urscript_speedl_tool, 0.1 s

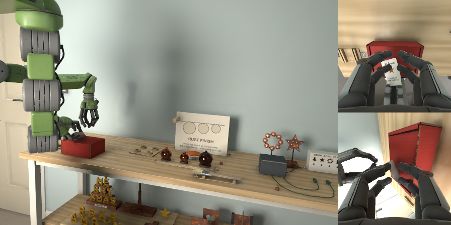R -483 346 1324, 29 50 82, -17 87 -47, 13, tips 19 -14 146, 18 15 146, -18 15 146, -18 -15 147. L -447 322 1431, 0 100 1, 95 0 -32, 11, tips 18 14 147, 18 -13 146, -18 -14 147, -18 13 147. Base. Camera 477, 1 16 99, 100 -5 0

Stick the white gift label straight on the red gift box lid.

speedl(in_tool([-0.003, -0.064, -0.018, 0.08, 0.05, 0.18]), a=5) # right
rq_move(228) # right
set_thumb([0.000, 0.000, 0.000]) # right
set_index([0.000, 0.000, 0.000]) # right
set_middle([0.000, 0.000, 0.000]) # right
set_ring([0.000, 0.000, 0.000]) # right
speedl(in_tool([0.000, 0.000, 0.000, 0.00, 0.00, 0.00]), a=5) # left
rq_move(234) # left
set_thumb([0.000, 0.000, 0.000]) # left
set_index([0.000, 0.000, 0.000]) # left
set_middle([0.000, 0.000, 0.000]) # left
set_ring([0.000, 0.000, 0.000]) # left
set_base([0.000, 0.000, 0.00])
